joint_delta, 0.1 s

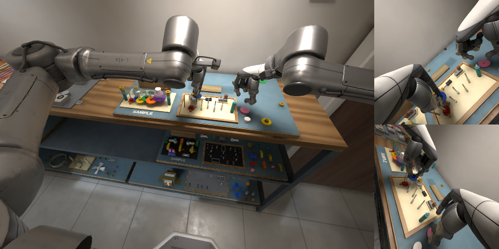R joints 75 63 -64 127 66 -66 51, 605 -112 953, 0 0 -100, 82 57 0, 14, tips 16 29 122, 18 72 123, 7 47 80, -11 44 71. L joints 80 49 -65 126 57 -88 83, 602 50 967, 0 0 -100, -98 18 0, 0, tips 17 -38 134, 18 -61 135, 7 -49 68, -12 -47 60. Torso joints 598. Base. Camera 134 12 1296, 67 11 -74, 16 -99 0

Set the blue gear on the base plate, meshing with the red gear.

R500500500500500500500502t499497503i499505505m500500500r500500500 L499500500499499501499499t501489497i502512496m500501500r500501500 B500500500
